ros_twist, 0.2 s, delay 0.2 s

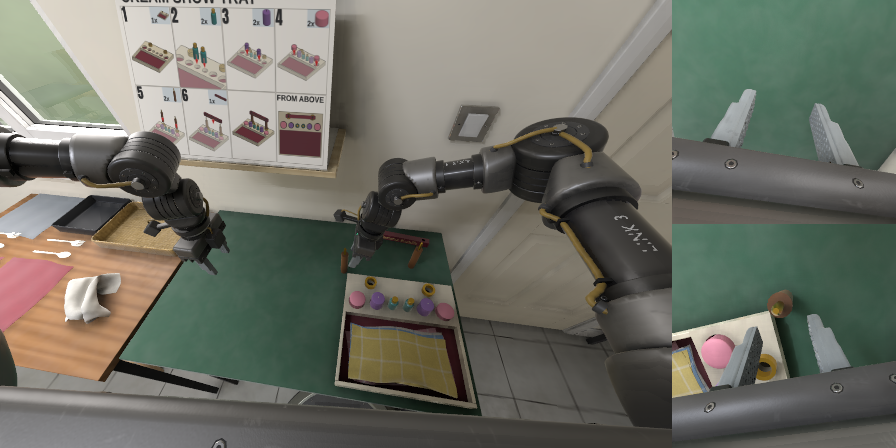R 500 -31 881, 2 24 -97, 99 -10 0, 47. L 425 322 951, 0 0 -100, 99 -10 0, 55. Base. Head 3 49. Camera 129 4 1444, 66 3 -75, 5 -100 0

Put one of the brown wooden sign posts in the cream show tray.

right_twist: {linear: {x: 0.000, y: 0.008, z: -0.005}, angular: {x: 0.00, y: 0.00, z: 0.00}}
right_gripper: {position: 0.047}
left_twist: {linear: {x: 0.000, y: 0.000, z: 0.000}, angular: {x: 0.00, y: 0.00, z: 0.00}}
left_gripper: {position: 0.055}
cmd_vel: {linear: {x: 0.000, y: 0.000}, angular: {z: 0.00}}
head: {pan: 0.00, tilt: 0.00}
